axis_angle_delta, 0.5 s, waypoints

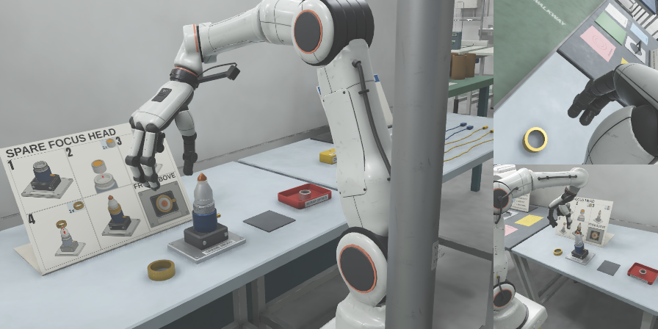R 556 31 213, 0 -1 -100, -1 100 -1, 76, tips 21 18 177, 34 115 178, 9 115 177, -14 57 94, -31 56 84. Base. Camera -292 634 543, 68 -67 -30, -71 -70 -5

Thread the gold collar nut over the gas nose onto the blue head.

position: -0.9 5.5 -7.7; rotation: 0.04 0.03 1.00 12.1; gripper: 7.6; thumb: 0.0 0.0 0.0; index: 0.0 0.0 0.0; middle: 0.0 0.0 0.0; ring: 0.0 0.0 0.0; little: 0.0 0.0 0.0
base: 0.0 0.0 0.0
